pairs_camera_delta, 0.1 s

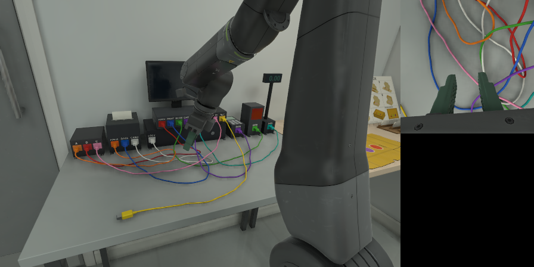R -36 34 665, -36 81 46, 29 -37 88, 28. Base. Camera 1195, 3 -92 -39

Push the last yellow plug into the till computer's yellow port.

position x=-28 y=+24 z=-38 rotation rx=+0.3 ry=-8.3 rz=-3.5 | base forward=+0 left=+0 turn_left=+0.0
